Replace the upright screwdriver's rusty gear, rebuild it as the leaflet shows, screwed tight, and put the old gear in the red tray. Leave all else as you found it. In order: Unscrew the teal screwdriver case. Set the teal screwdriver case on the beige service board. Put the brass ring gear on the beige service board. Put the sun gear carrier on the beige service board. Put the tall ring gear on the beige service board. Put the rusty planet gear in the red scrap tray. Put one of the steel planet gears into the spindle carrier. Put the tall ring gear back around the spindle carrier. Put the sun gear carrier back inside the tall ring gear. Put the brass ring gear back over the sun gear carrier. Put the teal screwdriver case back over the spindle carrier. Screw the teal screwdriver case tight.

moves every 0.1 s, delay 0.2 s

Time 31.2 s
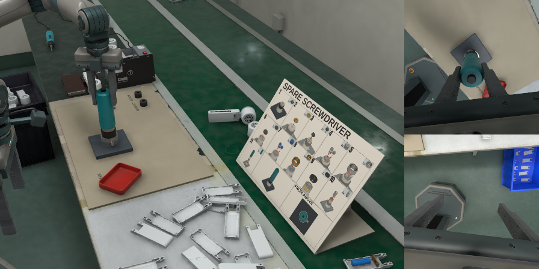C534 R401671427500600500521500402128e386625347 L420684561500600500600500494047e360619622

L498445500e499472492
L499449500e499474492
L499464501e500481493
hold
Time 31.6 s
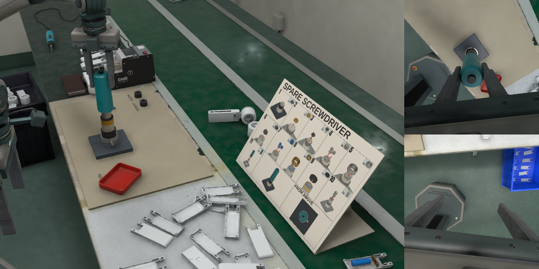C534 R401671427500600500521500402128e386625347 L420668561501600500600499494047e360612620

hold
hold
hold
hold
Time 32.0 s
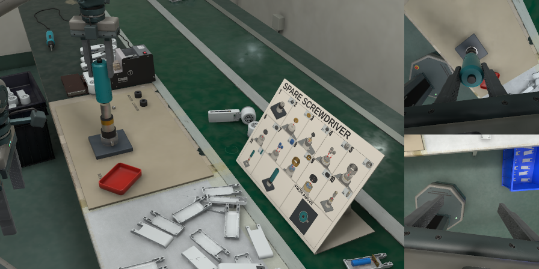C534 R401671427500600500521500402128e386625347 L420661561500600500600500494047e359607619

L499496500
L500491500500501500500
L505481497500504500500
L513474494500507500500
L527482487500512500500
L540498482500515500500
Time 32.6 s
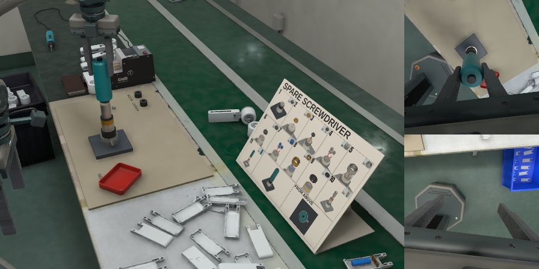C534 R401671427500600500521500402128e386625347 L421659561500600500600500493047e360606618

L546518479500519500500
L547533479500521499500
L542543481500523499500e530524470
L537549484500523499500
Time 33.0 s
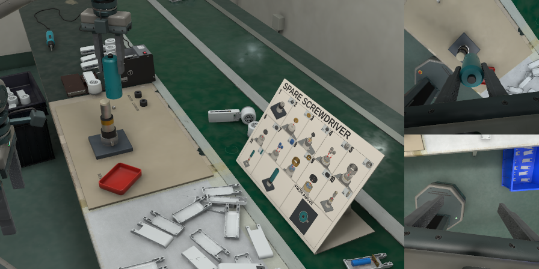C534 R401671427500600500521500402128e386625347 L433658555499600500597501475047e370607607

L532554486500524499500
L528558487500524499500
L524562489500523499500
L519565492500522499500e514536486
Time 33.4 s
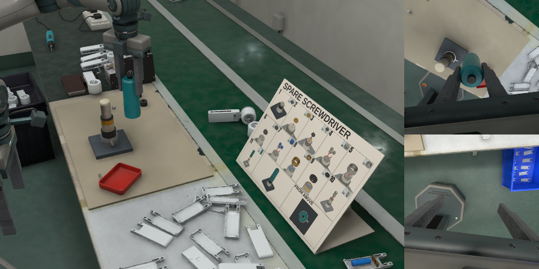C534 R401671427500600500521500402128e386625347 L444671550499600500589501455047e377614601

L513565495500520499500
L508561497500517499500
L504549498500511499500
L501534499
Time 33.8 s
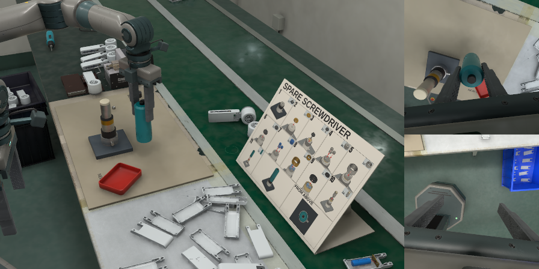C534 R401671427500600500521500402128e386625347 L451691547499600500576501434047e382625596

L500519500
hold
hold
hold
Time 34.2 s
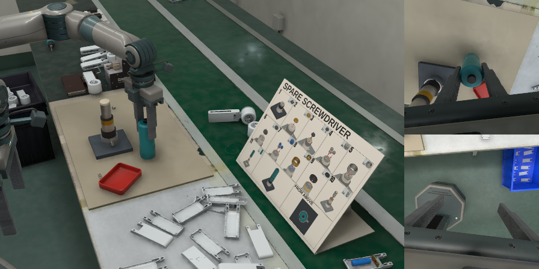C534 R401671427500600500521500402128e386625347 L453705547500600500569500427047e383633596

hold
L498499501500500500515
hold
hold
